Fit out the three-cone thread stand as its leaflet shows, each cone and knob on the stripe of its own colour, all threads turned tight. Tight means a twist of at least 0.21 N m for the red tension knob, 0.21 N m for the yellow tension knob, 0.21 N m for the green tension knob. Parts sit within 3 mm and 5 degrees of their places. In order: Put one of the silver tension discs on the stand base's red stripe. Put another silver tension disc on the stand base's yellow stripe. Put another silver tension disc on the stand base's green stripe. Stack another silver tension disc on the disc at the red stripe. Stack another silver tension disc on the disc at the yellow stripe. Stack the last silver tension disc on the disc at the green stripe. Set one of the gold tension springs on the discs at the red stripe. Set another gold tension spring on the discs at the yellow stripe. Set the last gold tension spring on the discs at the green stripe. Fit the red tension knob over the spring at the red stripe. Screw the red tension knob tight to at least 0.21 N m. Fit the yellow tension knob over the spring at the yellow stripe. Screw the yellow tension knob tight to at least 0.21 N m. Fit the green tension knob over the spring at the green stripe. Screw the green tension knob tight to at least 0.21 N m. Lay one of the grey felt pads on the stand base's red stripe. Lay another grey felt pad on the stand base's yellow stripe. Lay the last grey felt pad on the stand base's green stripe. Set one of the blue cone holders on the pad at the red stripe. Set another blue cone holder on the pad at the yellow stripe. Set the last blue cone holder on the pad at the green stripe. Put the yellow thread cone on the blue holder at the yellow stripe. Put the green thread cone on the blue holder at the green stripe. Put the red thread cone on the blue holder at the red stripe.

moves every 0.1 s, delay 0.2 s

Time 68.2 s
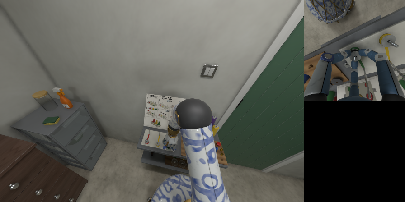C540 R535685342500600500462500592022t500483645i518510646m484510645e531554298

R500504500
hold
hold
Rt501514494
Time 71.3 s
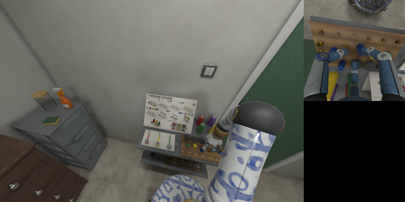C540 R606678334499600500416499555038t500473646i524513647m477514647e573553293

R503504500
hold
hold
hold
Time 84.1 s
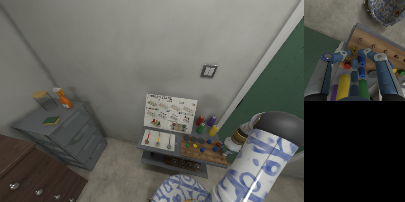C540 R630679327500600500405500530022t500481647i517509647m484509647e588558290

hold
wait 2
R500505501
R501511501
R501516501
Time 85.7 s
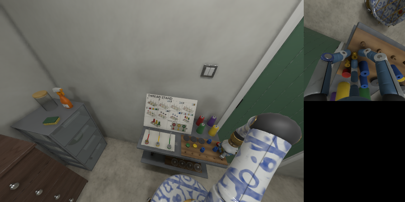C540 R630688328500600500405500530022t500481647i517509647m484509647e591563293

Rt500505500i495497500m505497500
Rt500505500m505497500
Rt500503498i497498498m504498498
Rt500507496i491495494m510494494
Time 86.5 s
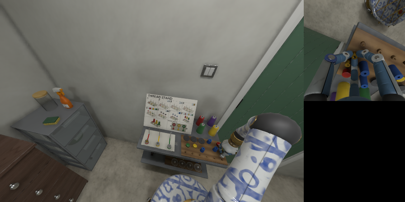C540 R630688328500600500405500530009t500487647i512507646m491506646e591563293

R486477500
R472477501
R458482503
R450489505
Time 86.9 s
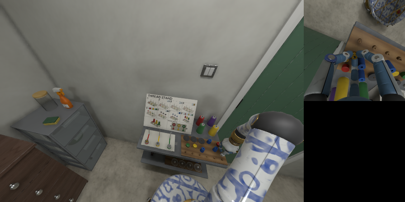C540 R626680328500600500405500530009t500487646i511507646m491506646e585556290

R448495507
R448499508m513490491
R447502509e472494506
R447502509e472495507
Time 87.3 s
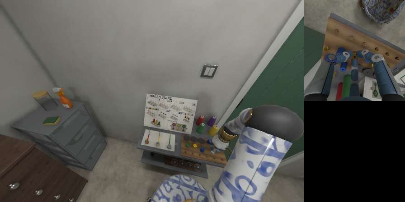C540 R604676331501600500405501530009t500487646i511507646m491506646e572550290

R448502510e473496506
R448501510
R448498510
R448494509i486491491
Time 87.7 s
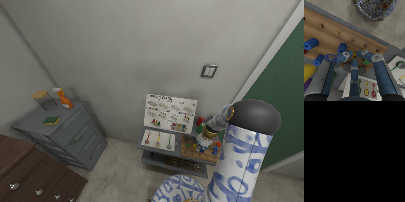C540 R581678335500600500405500530009t500487646i511507646m490506646e560548292

R448492509
R449490509
R449489509500500500500
R449489509
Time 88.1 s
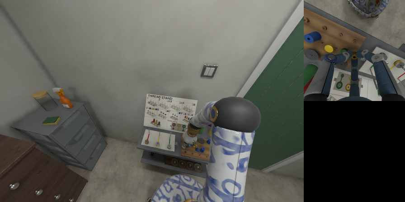C540 R558675339500600500405500530009t500487646i511507646m490506646e549547291

R448491509
R448495509
R448500509t500513493i487490492m513489491
R451504508
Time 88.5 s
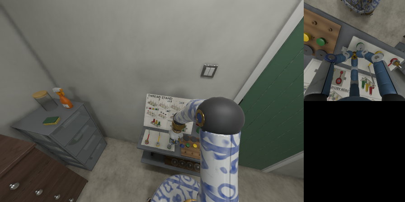C540 R535671343501600500405500531009t500487646i511507646m490506646e538547291

R457508507
R469509505
R485508503
R496506500
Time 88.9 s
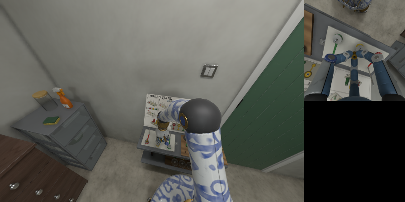C540 R515673346500600500405501530009t500487646i512506646m490506646e530551294

hold
R500500500
hold
hold
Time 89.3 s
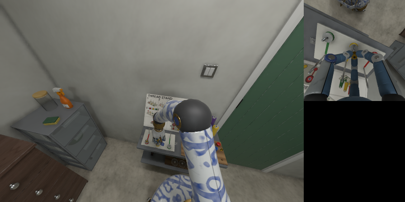C540 R513675347500600500405500531009t500487646i512506646m490506646e529552295

hold
R501500501e496500499
R502500502e497501500
hold
R501501501
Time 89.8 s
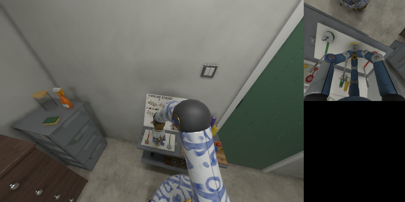C540 R513675347500600500405500531009t500487646i512506646m490506646e528552295

R500502500
R500502500
R500502500m512488491
R500502500
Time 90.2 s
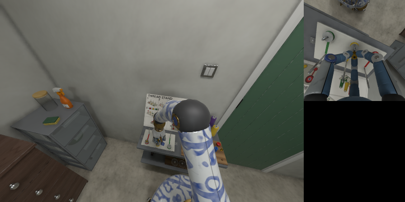C540 R513676347500600500405500530009t500487646i512506646m490506646e528552296

R500502500
R500502500
R500502500
R500502500
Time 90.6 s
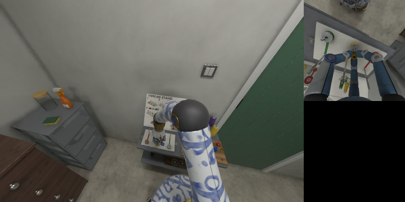C540 R513677347500600500405500531009t500487647i511506646m490505646e528553296

R500503500
R500504500
R500505500
R500505500
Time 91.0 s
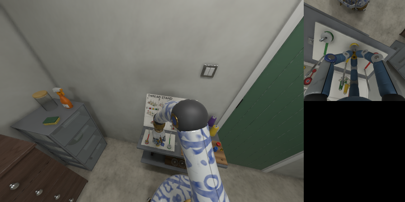C540 R513678347500600500405500530009t500487647i511506646m490505646e528553297

R500505500
R500505500
R500505500
R500504500
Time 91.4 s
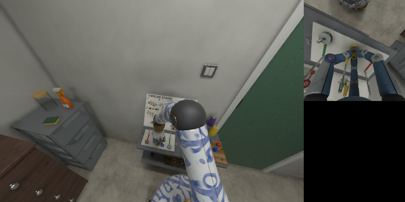C540 R513680347500600500405500531009t500487647i511506646m490505646e527554298

R500504500
R501505500t500514492i488491492m513490491
R500504500
R500502500
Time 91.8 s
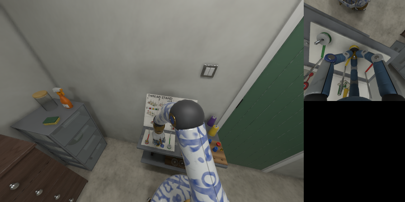C540 R513683347500600500405500530009t500487646i511506646m490505646e527556299

hold
hold
R500499500500499500500t500511495i491493495m510492494
Rt500504498i497497498m503497498
R500499500500499500500t500499500i501500500m499500500
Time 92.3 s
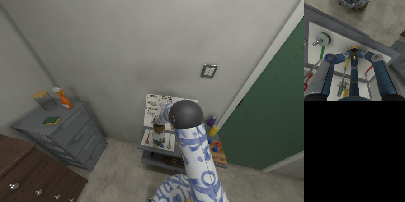C540 R513683347500600500405500530009t500487646i511506646m490505646e527556300

R501498500500499500500t500499500i501501500m499501500
R503493499t500498500i501501500m499501500
R507488498t500498500i502501500m498501500
R519483496500498500500t500497499i502501499m497501499
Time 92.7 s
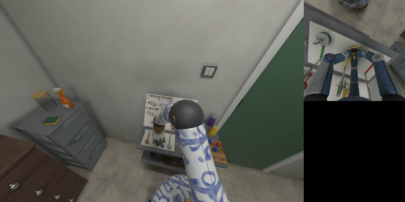C540 R514682347500600500404500529013t500485647i513507646m488506647e528555299

R533482493500495500500i502501499
R543482492500493500500t500499500m497501500
R547484492500492500500t500499500i500501500m498502500
R549489493499491500500t500499501i500501501m498502501
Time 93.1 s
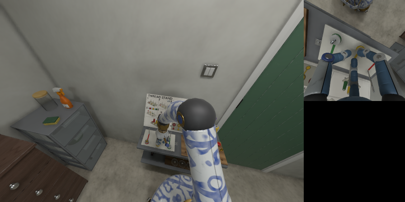C540 R524675345500600501403500524018t500482646i516508646m486507646e536549294

R550493494499491500500
R551497495500491500500
R551500496500491499500
R551503497500491499500e520502501
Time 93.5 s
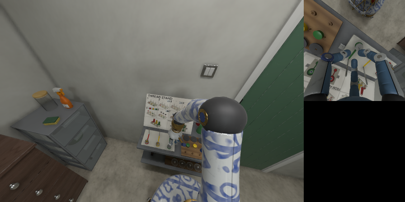C540 R546671342499600500401499511022t500481647i516510647m484509647e548546290

R551505497500491500500
R551505497500491500500
R551505497500491499500
R551504497500491499500
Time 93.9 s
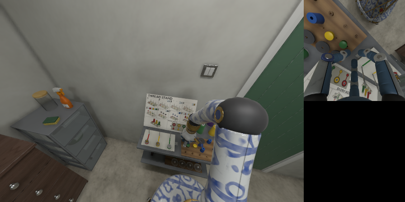C540 R568672341499600500400499497022t500481647i516510647m484509647e559547290

R551503496500491500500
R551503496500491500500
R551504496501491500500
R551503497501491499500
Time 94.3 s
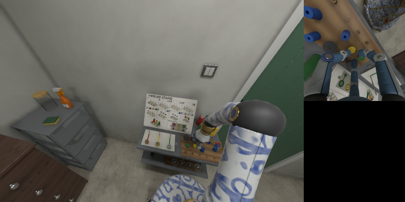C540 R591674339499600500401499484022t500481647i516510647m484509647e571550291

R552503496500491499500e525512500
R551504496500491500500e526514500
R550504497501492500500
R547504497501494499500
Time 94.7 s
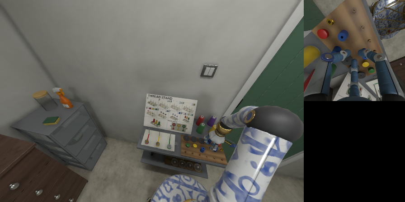C540 R613676337500600500405499470022t500481647i516510647m484509647e584556290

R539505497500495499500
R524506498
R511506500
R503503500
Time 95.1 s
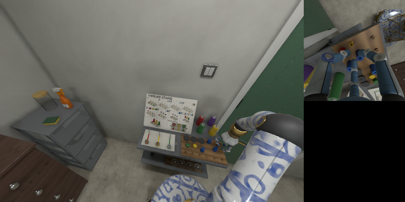C540 R632678336499600500408499462022t500481647i516510647m484509647e593562289

R501501500
hold
hold
hold
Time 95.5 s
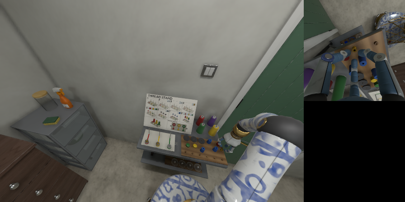C540 R633679336500600500408500462022t500481647i516510647m484509647e594563290

R500505500
R500511500
R500517500
R500519499
R500515500
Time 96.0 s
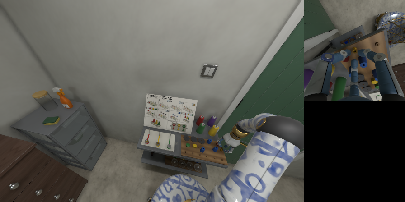C540 R633682336500600500408500462022t500481647i516510647m484509647e595565291

R499509500
hold
R500501500
hold
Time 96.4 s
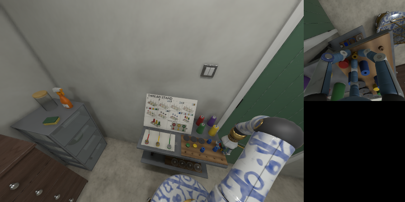C540 R633688336500600500408500462022t500481647i516510647m484509647e596567292

hold
Rt500503500i498498500m503499500
Rt500506500i496497500m505497500
Ri496497500
Rt500506500i495498500m505497500
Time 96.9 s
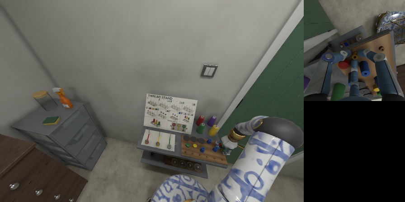C540 R633688336500600500408500462017t500484647i515508647m486508647e596568292

Rt500506500i495498500m505497500
Rt500503498i496498497m504497497
Rt500507495i490494493m511494493
Rt500512492i484490489m516491489
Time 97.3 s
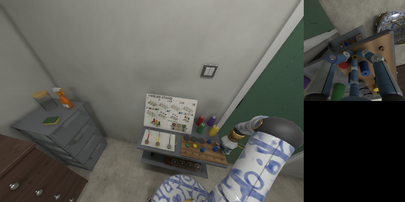C540 R633688336500600500408500462011t500488648i512507648m488507648e596567292

R500499500t500513493m516491490
R500493500t500512494
R498487500i484491490m515492491
R490478502500502500500
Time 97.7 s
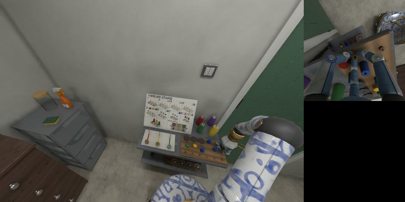C540 R633687336500600500408500462009t500489646i512506646m490506646e596567292

R478472504500505500500
R464476505500508500500
R453485504500510500500
R447493504499511500500e466482504
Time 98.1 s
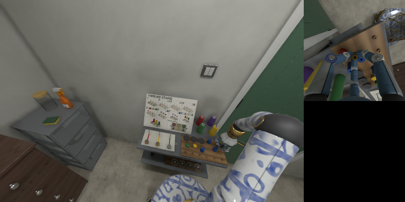C540 R624677337500600500405500468008t500489646i512506646m490506646e588559290

R445496503499512501500e467485505
R445498502500512501500
R446498502500512500500
R446498502499511500500
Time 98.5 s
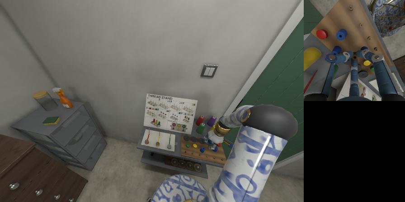C540 R601675339500600501401500485008t500489646i512506646m490506646e574552291

R446498502499511501500
R447498502500512501500
R446498502500512500500
R446498503500511500500
